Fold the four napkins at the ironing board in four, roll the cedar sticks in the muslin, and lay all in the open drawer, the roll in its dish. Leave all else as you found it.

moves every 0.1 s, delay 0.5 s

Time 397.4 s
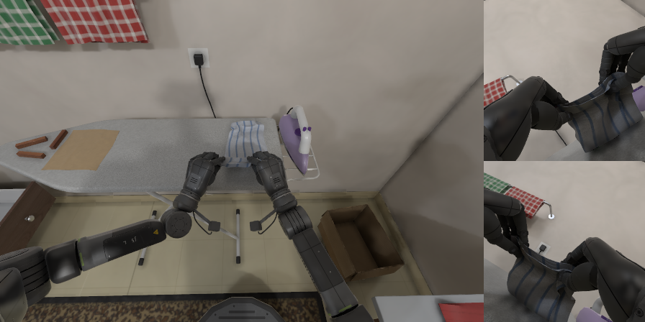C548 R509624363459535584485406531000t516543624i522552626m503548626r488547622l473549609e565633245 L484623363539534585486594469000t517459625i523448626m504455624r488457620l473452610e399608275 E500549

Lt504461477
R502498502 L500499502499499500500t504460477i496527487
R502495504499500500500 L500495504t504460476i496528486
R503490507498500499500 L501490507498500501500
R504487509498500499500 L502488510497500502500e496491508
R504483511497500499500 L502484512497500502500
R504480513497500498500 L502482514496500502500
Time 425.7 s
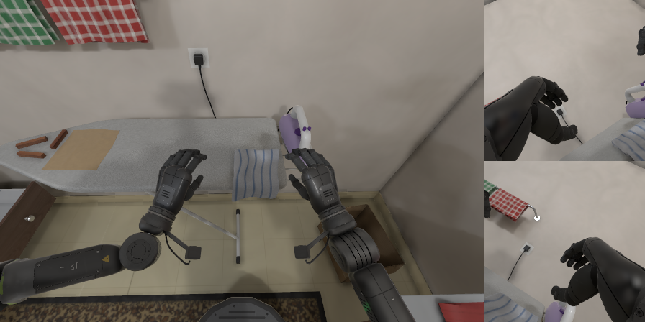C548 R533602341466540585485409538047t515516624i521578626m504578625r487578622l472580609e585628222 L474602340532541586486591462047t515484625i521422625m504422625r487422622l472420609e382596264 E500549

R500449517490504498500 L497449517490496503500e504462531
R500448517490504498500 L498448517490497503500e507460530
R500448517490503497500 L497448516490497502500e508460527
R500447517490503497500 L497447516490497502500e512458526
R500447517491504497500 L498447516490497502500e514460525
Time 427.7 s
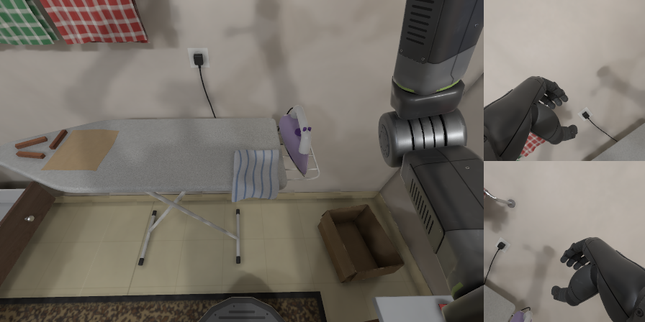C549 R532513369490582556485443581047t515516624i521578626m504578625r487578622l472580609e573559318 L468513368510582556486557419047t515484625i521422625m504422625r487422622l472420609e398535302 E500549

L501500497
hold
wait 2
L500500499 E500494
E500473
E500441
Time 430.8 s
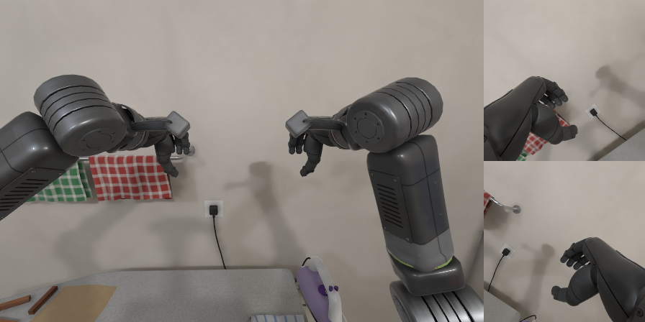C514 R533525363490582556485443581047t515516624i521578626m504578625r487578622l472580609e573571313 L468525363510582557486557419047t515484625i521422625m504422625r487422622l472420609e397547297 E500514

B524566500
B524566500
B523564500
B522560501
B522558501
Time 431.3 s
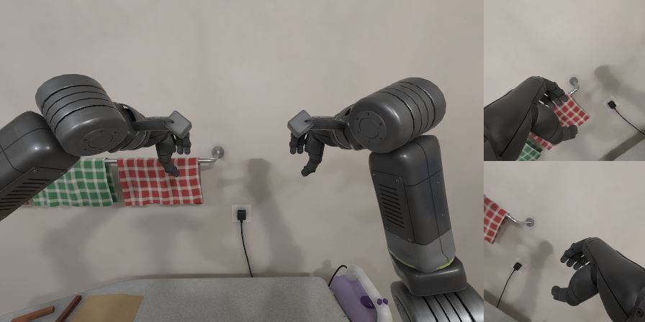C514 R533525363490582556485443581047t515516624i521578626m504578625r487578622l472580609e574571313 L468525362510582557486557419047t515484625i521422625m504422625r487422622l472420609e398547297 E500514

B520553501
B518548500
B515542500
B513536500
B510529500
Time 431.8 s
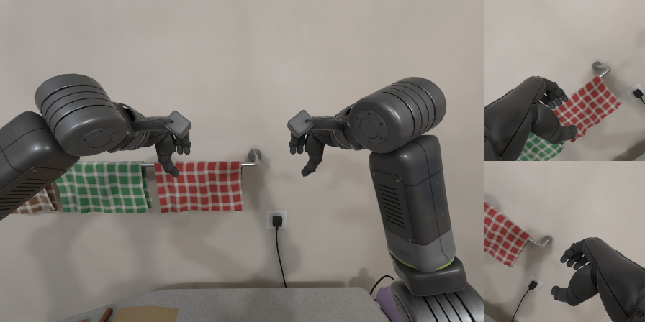C514 R533525363490582556485443581047t515516624i521578626m504578625r487578622l472580609e574571313 L468525362510582556486557419047t515484625i521422625m504422625r487422622l472420609e399547296 E500514

B508522500
B505513500
hold
hold
hold
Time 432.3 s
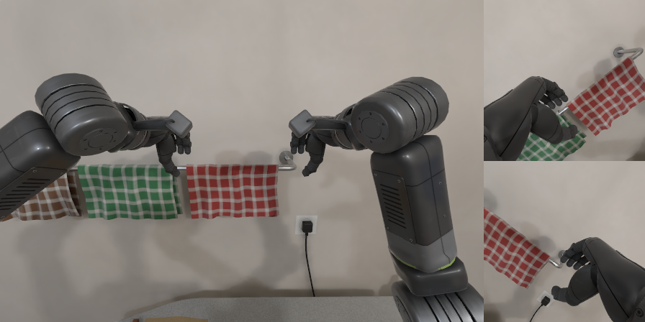C514 R534525363490582556485443581047t515516624i521578626m504578625r487578622l472580609e575571312 L469525362510582556486557419047t515484625i521422625m504422625r487422622l472420609e400546296 E500514

hold
hold
hold
hold
hold
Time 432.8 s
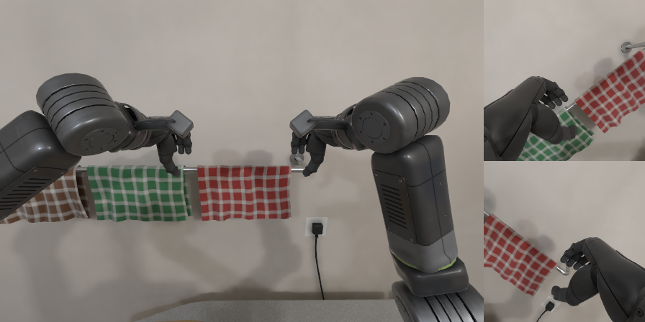C514 R534525363490582556485443581047t515516624i521578626m504578625r487578622l472580609e575571312 L469525362510582556486557419047t515484625i521422625m504422625r487422622l472420609e400546296 E500514

hold
hold
R500501504499501500500t500503500i500498500m500499500r500498500l500498500 L503500504499499500500t500497500i500501500r500501500l500501500
R498501510497501500500t501508499i500496499m500498499e503488500 L504501510497499500500t500492499i500504500m500502500
R497501517495502499500t500503500i500498500m500499500e505483500 L506501517495499501500t500497500i500501500m500501500
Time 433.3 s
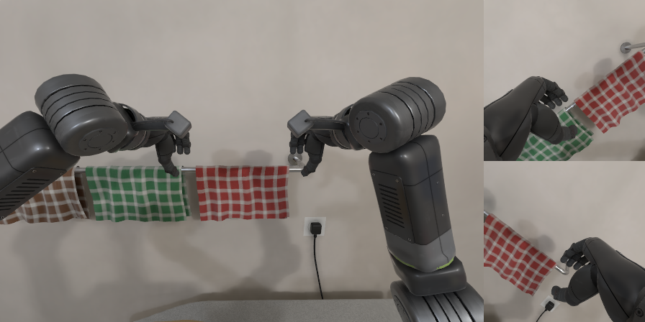C514 R533525363490582556485443581047t515516624i521578626m504578625r487578622l472580609e574571313 L468525362510582556486557419047t515484625i521422625m504422625r487422622l472420609e399547297 E500514

R498500522493502499500t500499500i500501500m500499500e500480501 L508501522493498501500t500501500m500501500r500501500l500501500
R497502525492503499500i500501500e497477501 L510502524492497501500e515493506
R495500526492503499500i500501500e497473500 L510501525492497501500e528487512
R496501525492504499500e499470499 L509500524491496502500
R496502523492503500500e496472499 L509502523491497502500
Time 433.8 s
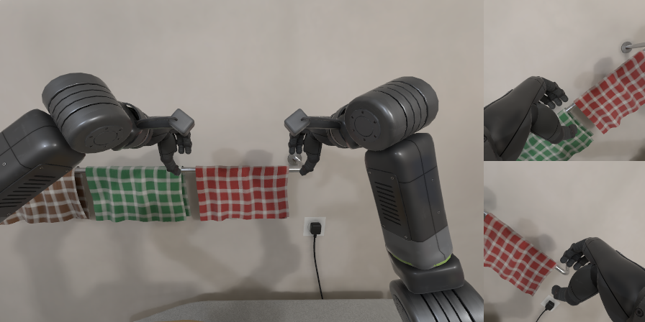C514 R532526365490583555486445582043t515519624i521576625m504577625r487577622l472579609e574570313 L469525364509583555487556418044t515482624i521423625m504423625r487422622l473420609e400546298 E500514

R498503522491504500500e494472498 L507503522491497501500
R497503520491503499500e490471498 L505504520491497501500
R497504518491503499500e486474498 L504504518492496501500
R497505516492503499500e483479498 L504505516492497501500
R498509513 L503508514495498501500
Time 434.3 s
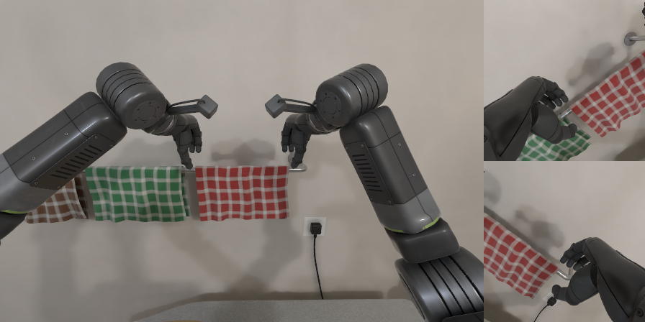C514 R530526377495590543489457590043t515518624i521576625m504576625r487577622l472578609e574559313 L473526376505590543490543410044t515482624i521423625m504424625r488423622l473421609e412541303 E500514

R498513511498501500500 L502513511
R499518509 L501518509500499500500
R499520507 L501520507
R500518505 L501518504
R500513502 L500513502
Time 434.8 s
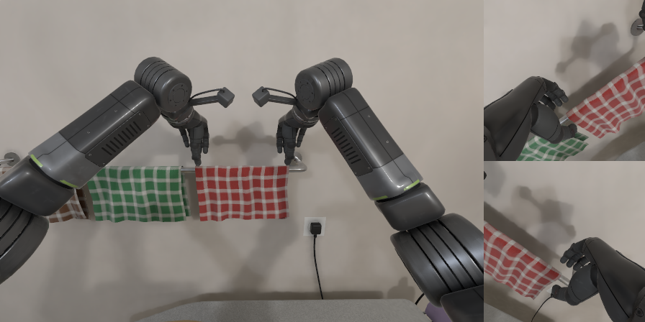C514 R529528387498596527494473596043t515518624i521576625m504576625r487577622l472578609e569547312 L475528386502596528494528404044t515482624i521423625m504424625r488423622l473421609e426535306 E500514

R500507499 L500507500
R500503498 L500503498
hold
hold
hold
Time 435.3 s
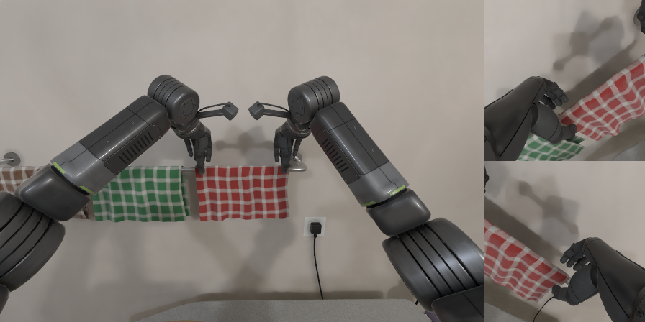C514 R528536392498597525495475597043t515518624i521576625m504576625r487577622l472578609e567550313 L476536391501597525495526403044t515482624i521423625m504424625r488423622l473421609e427539308 E500514

hold
hold
R499500498
L500500498
hold
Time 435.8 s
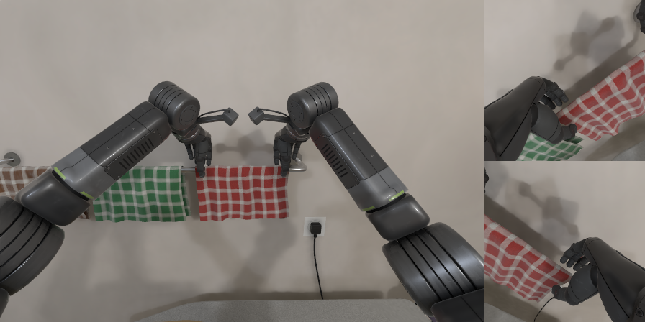C514 R528538393498597526495474597043t515518624i521576625m504576625r487577622l472578609e568552313 L476538392501597526495526403044t515482624i521423625m504424625r488423622l473421609e427540308 E500514

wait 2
Rt500504500i500495500m500495500r500494500l500496500 Lt500495500i500505500m500505500r500505500l500506500
hold
Rt500504500i500495500m500495500r500494500l500496500 Li500505500m500505500r500505500l500506500
Rt500504500i500495500m500495500r500494500l500495500 Lt500496500i500505500m500505500r500506500l500505500
Ri500495500m500495500r500494500 Lt500496500i500505500m500505500r500505500l500505500
Rt500503500i500495500m500495500r500494500l500495500 Lt500496500i500505500m500505500r500506500l500505500
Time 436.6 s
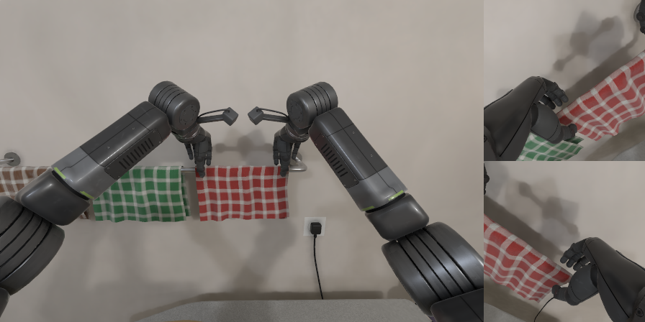C514 R528537393498597526495474597043t515518624i521576625m504576625r487577622l472578609e568552313 L476537392501597526495526403044t515482624i521423625m504424625r488423622l473421609e427540308 E500514

Rt500503500i500495500m500495500r500494500l500495500 Lt500496500i500505500m500505500r500506500l500505500
Rt500504500i500495500m500495500r500494500l500495500 Lt500496500i500505500m500505500r500506500l500505500
Rt500504500i500495500m500495500r500494500l500494500 Lt500495500i500506500m500505500r500506500l500505500
Rt500504500i500494500m500494500r500494499l500494500 Lt500495500i500506500m500506500r500506500l500505500
Rt500504500i500494499m500494499r500493499l500494500 Lt500495500i500507500m500506500r500506500l500505500
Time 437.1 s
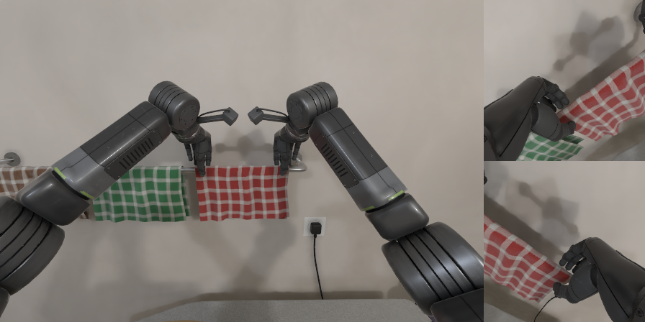C514 R528537393498597526495474597030t515523624i521569625m504568625r487567622l472572609e568552313 L476537392501597526495526403030t515476624i521431625m504431625r488432622l473430609e427540308 E500514

Rt500504500i500493499m500493499r500493499l501494500 Lt500495500i500508499m500507499r500506499l500505500
Rt500504500i500492499m500498499r500494500l501494500 Lt500495500m500508499r500507499l500505500
Rt500504500r501498499l500494500 Lt500495500i500504499m500503499r500507499l500505500
Rt500504500i500496499r501499499l500494500 Lt500494500r500507499l500505500
Rt500504500i499498499l500494500 Lt500494499r501502499l500505500
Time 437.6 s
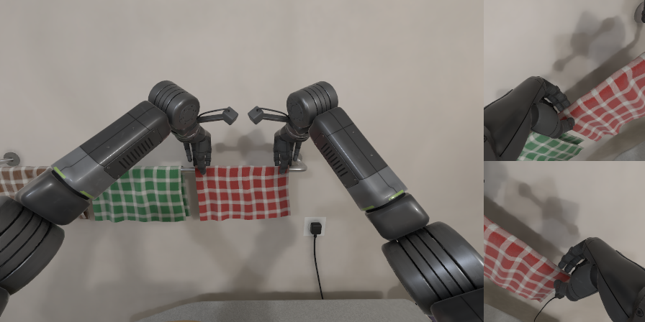C514 R528537393498597526495474596020t515528624i521563626m504563626r487560622l472563609e568551312 L476537392501597526495526404019t515470625i521436626m504437626r487440622l473438609e427540308 E500514

R500504497t500504500l500494500 Lt499493499l500505500
Rt500504500 Lt499492500l500504500
Rt500505500i500496499 Lt499493500l500503500
Rt499505500 Lt500493499
Rt499506500 Lt501491497i500510498m501507498l500497500
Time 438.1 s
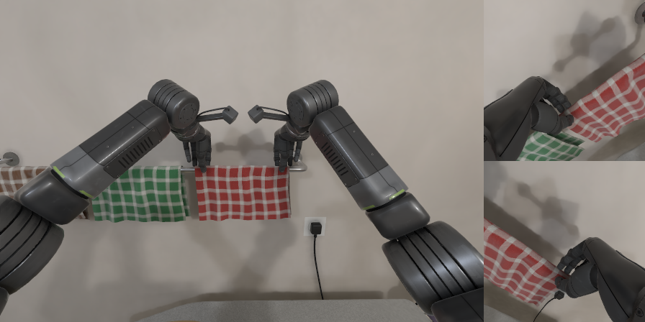C514 R528537393498596526495474596012t515534624i522561627m504561626r487556622l472554610e568551312 L476537392501596527495527404012t516465625i521438627m503439627r486444623l473445609e427540307 E500514

Rt500507500 Lt501486495i500513497m501508497r500503499l500497500
Rt500508499 Lt501483494i499514496m501509497
Rt500506498i500493498l500507500 Lt501489497i499510497m500507498
Rt501510496i500491498m501496499 Lt500491497r500502499
Rt501514494i499488496m501495498r500498499l500505500
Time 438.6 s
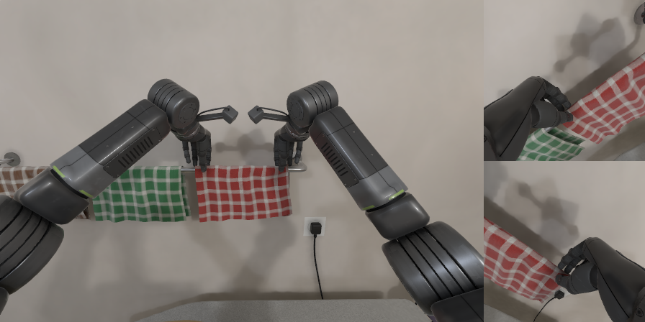C514 R528537393498596526495474596009t515538625i521562627m504562626r487557622l472548610e568551313 L476536392501596527495527404008t515461626i521437627m503438627r487443623l473451609e427540308 E500514

Ri499489497
Rt500508498i499491498m500496499
Rt500506498
hold
hold
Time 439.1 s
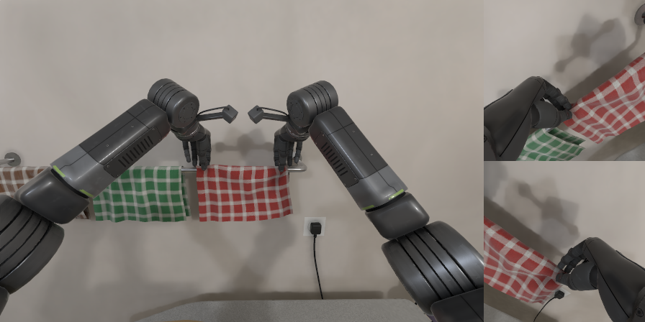C514 R528537393498596526495474596007t515540625i521562627m504562626r487557622l472553610e568551313 L476536392501596527495527404001t515456625i521441627m504440627r487445622l473448609e427540308 E500514

hold
hold
hold
hold
hold
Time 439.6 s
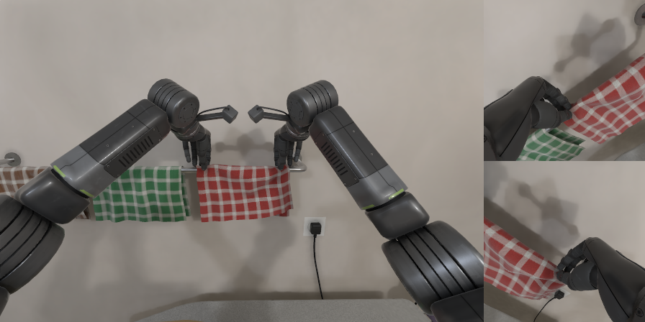C514 R528536393498596526495473596002t516544624i521560627m504561626r487555621l472554610e567551313 L476536392501596527495527404001t515456625i521441627m504440627r487446621l473448609e427540309 E500514

hold
hold
hold
hold
hold
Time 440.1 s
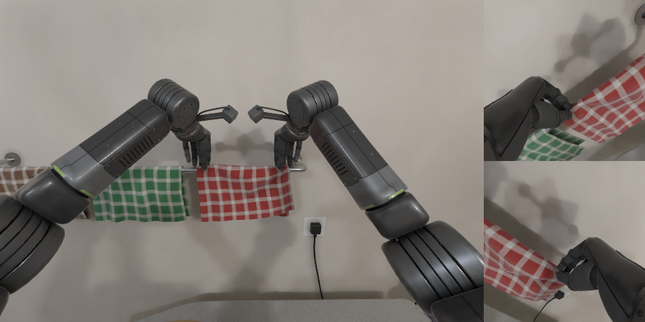C514 R528536393498596526495473596002t516544624i521560627m504561626r487555621l472554610e567551313 L476536392501596527495527404001t515456625i521441627m504440627r487446621l473448609e427540309 E500514

hold
hold
hold
hold
hold
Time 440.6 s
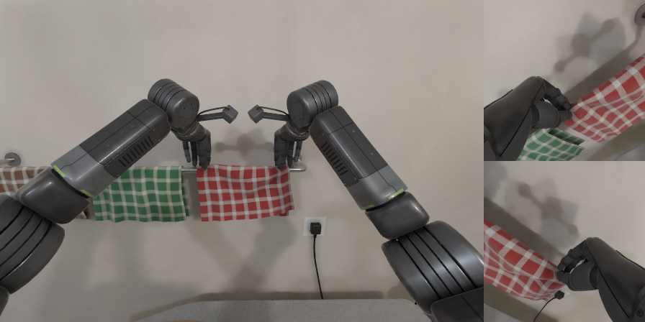C514 R528536393498596526495473596002t516544624i521560627m504561626r487555621l472554610e567551313 L476536392501596527495527404001t515456625i521441627m504440627r487446621l473448609e427540309 E500514

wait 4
R500504499 L501505499
R500501499 L501503499
R500498499 L501499498
R500495498t500507498 L500496498t500490497i500509497
R499491497t500508498i500494498 L500492497t501489496i500509497m500505498
R499488497500501499500t500509497i500493497m500498499 L500490497499501500500t501489496i500509497
R500488497t501510496i500492497m500498499 L500489497t501488496i499510497r500501500
R500490496t501511496 L499490497t501487496m500503499
R500493497t501512495i499491497m500498499 L500493497t502486495i499510497
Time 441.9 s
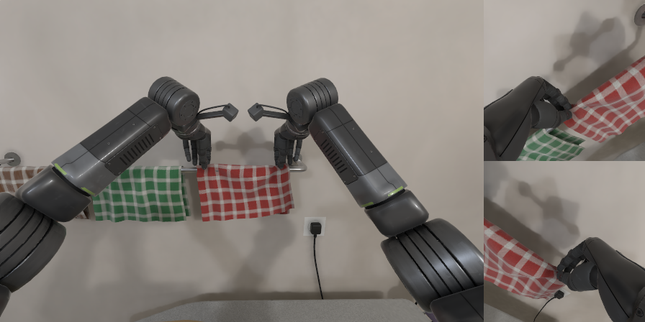C514 R528535393498597526495474597000t516544624i521558626m504559625r487555621l472554610e567550313 L476535392501597526495526404000t515456625i521442626m504443626r487447621l473448609e428539308 E500514

R500495498t501512495m500498499r500499500 L501495498t502485494i499511496m501504498r500501500
R500498499t502513494i499490496m500497499 Lt502482493i499514495m501506498l500502500
R500500498t502514494i499489496 Lt502481493r500501499
Rt502515494r500499500 Lt502480492i499515495r500502499
Rt502516493i499488496m500497499 Lt503479491m500506497
